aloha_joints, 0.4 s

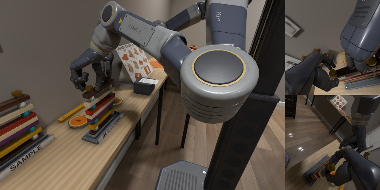R joints -16 66 -54 47 80 -78 -60, 461 194 209, -1 -1 -100, -35 94 0, 32, tips 15 23 125, 24 71 126, 7 70 125, -10 40 66, -21 39 59. L joints 81 56 -88 115 34 -77 43, 458 313 210, 0 -1 -100, -97 -24 0, 33, tips 15 -23 124, 24 -71 125, 6 -70 125, -10 -40 66, -21 -39 60. Torso joints 740. Base. Camera 131 685 412, 31 -84 -44, -94 -35 2
[1.412, 0.971, -1.544, 2.007, 0.592, -1.344, 0.749, 0.34, 0.015, -0.023, 0.124, 0.024, -0.071, 0.125, 0.006, -0.070, 0.125, -0.010, -0.040, 0.066, -0.021, -0.039, 0.060, -0.280, 1.158, -0.940, 0.815, 1.390, -1.353, -1.041, 0.34, 0.015, 0.023, 0.125, 0.024, 0.071, 0.126, 0.007, 0.070, 0.125, -0.010, 0.040, 0.066, -0.021, 0.039, 0.059, 0.740, 0.000, 0.000, 0.000]

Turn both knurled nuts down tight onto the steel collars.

[1.292, 0.919, -1.516, 2.014, 0.400, -1.566, 1.046, 0.34, 0.015, -0.023, 0.124, 0.024, -0.071, 0.125, 0.006, -0.070, 0.125, -0.010, -0.040, 0.066, -0.021, -0.039, 0.059, -0.379, 1.238, -0.908, 0.583, 1.476, -1.489, -1.385, 0.34, 0.015, 0.023, 0.125, 0.024, 0.071, 0.126, 0.006, 0.070, 0.125, -0.010, 0.040, 0.066, -0.021, 0.039, 0.059, 0.740, 0.000, 0.000, 0.000]
